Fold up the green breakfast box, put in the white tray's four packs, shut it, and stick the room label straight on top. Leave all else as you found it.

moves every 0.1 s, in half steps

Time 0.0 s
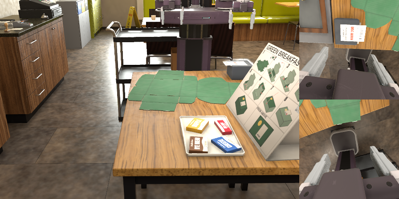C522 R530565687500600501401500517094e527452728 L614565644500600500401500517094e616461695

R500498503500500500477 L500498503500500500469
R480504478496500501500 L495506491496500501500
R450514440490500500461 L492518473488500501460
R429522416487500503500 L488528459482500504468
R421524409485500504477 L485530456480498503464
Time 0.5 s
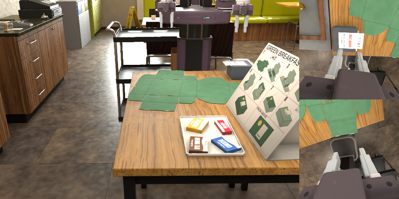C522 R520568674499600494401500516032e523455721 L613570638498600491401500517017e616463693

R421522409484500502500 L487528457480498503500
R422520411482500504477 L488526459480500503500
R422520411484500505500 L492518471484500502500
R422522411484500505500 L497508487
R441516432485500504500
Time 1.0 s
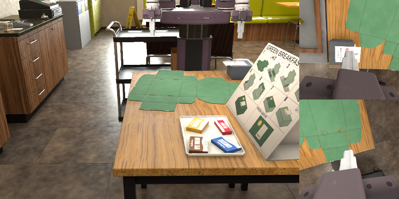C522 R500575650498598482401501516000e513464707 L610575630497598480401500516000e615467689

R471506469 L500498503
hold
hold
R501498502
hold
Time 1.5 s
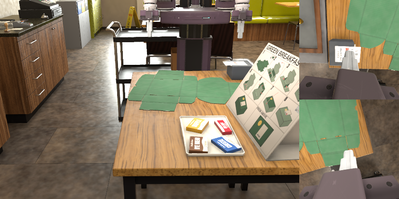C522 R498575648497598479401500516000e511466705 L610575630497598479401500516000e615467689

hold
B500496500
B501489501
B502481501
B503473501
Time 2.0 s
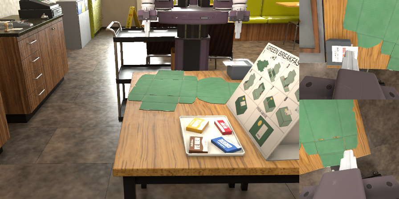C522 R493575648496598479401500516000e507466705 L606575630496598479401500516000e611467689

B503466502
B504460502
B504454502
B505448503
B506442503
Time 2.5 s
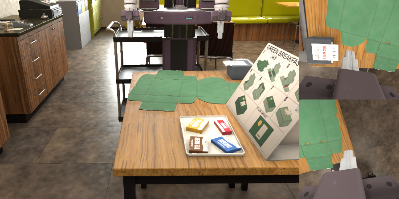C522 R470575649496598479401500515000e485466706 L583575632497598479401500515000e589467691

B506438503
L496498501 B506434503
B507431504
B507428504
B507427503
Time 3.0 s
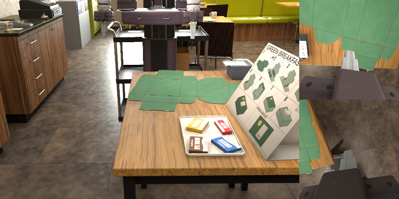C522 R435575650497598479401500514000e451466707 L548575634497598479401500514000e555467693

B507427503
B507427504
B507427504
B507429504
B506432503
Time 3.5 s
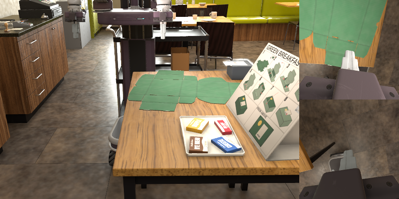C522 R398575650497598479401500513000e413466708 L511575636497598479401500512000e517467695

B506435503
B506439503
B506444503
B505450503
B504456502
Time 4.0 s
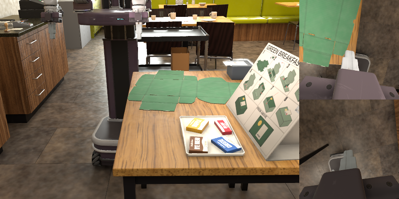C522 R368575650498598479401500512000e382466708 L482575638498598479401500511000e486467697

B503462502
B503469502
B502476501
B502483500
B501491500
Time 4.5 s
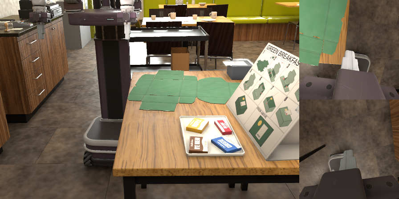C522 R355575650498598479401500511000e367466708 L468575638498598479401500511000e471467697

B501497502
B503497507
B507493514
B511489521
B516486528
